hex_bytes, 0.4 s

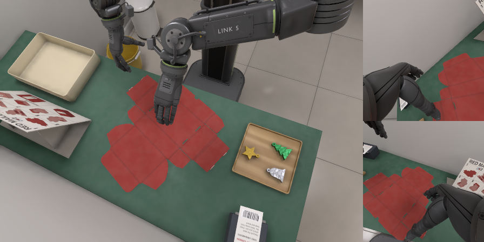R -214 577 456, 46 89 6, -54 33 -77, 81, tips 13 -10 103, 18 89 104, 3 90 105, -11 90 102, -24 88 86. L -92 542 255, 0 100 0, 41 0 91, 81, tips 13 10 103, 18 -89 104, 3 -90 105, -11 -90 102, -24 -88 86. Base. Camera 869, -9 93 35, 100 9 0

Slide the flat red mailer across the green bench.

72B8CE76F6525C8926000800800800800800800800800800800800800800800800800800800800800800000800800800800800800800800800800800800800800800800800800
